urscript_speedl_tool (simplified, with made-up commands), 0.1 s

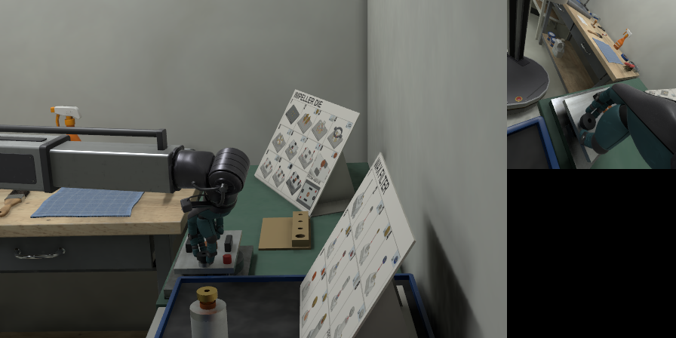R -127 583 1391, 1 100 0, -48 0 88, 31, tips 15 24 122, 23 71 123, 6 70 123, -8 31 78, -18 32 70. Base. Camera 1573, -1 28 96, 100 4 0

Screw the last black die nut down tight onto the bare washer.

speedl(in_tool([0.004, -0.001, 0.000, 0.00, -0.01, 0.08]), a=5)
rq_move(194)
set_thumb([0.005, 0.045, -0.016])
set_index([0.000, -0.015, -0.005])
set_middle([0.000, -0.015, -0.010])
set_ring([0.000, 0.000, 0.000])
set_little([0.000, 0.000, 0.000])
set_base([0.000, 0.000, 0.00])
